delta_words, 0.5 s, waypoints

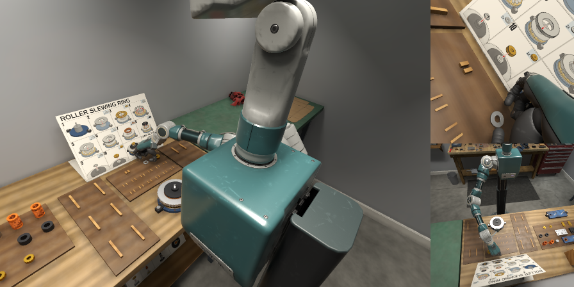R -266 734 856, -1 100 0, -98 -1 18, 23, tips 16 20 106, 17 73 107, 6 43 74, -10 40 66, -22 39 60. Base. Camera 757, 6 57 82, 99 -11 0

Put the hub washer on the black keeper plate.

R right 1 down 18 tipaway 0 open 1t500500500i499500500m500500500r500501499l500500500 B500500500
